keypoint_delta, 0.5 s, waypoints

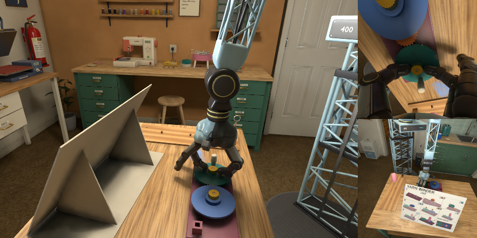R 109 420 562, 0 100 0, -88 0 47, 30, tips 0 -28 157, 30 103 172, 0 25 160, -30 108 170. Camera 463, 1 40 91, 100 -2 0

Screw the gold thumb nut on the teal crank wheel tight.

R500499499503500551497500450t500499500i500521485m500501500r500512491
